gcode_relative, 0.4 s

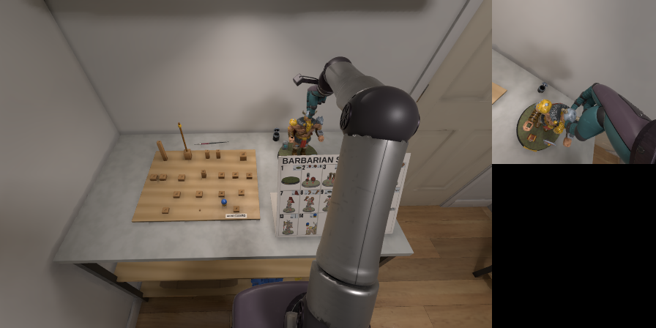R 723 -115 260, -4 0 -100, 100 -5 -4, 14, tips 15 26 124, 15 66 125, 7 45 62, -10 43 55, -22 42 51. Base. Camera 21 151 760, 66 -2 -75, -3 -100 0

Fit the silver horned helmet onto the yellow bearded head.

G91 G1 X0.0 Y0.0 Z0.0 A0.0 B0.0 C0.0 S24.9
M100 (thumb) -0.3 -13.3 1.1
M100 (index) -0.2 13.8 1.1
M100 (middle) 0.0 -0.5 4.7
M100 (ring) 0.3 -1.5 3.9
M100 (little) -0.6 -1.2 3.9
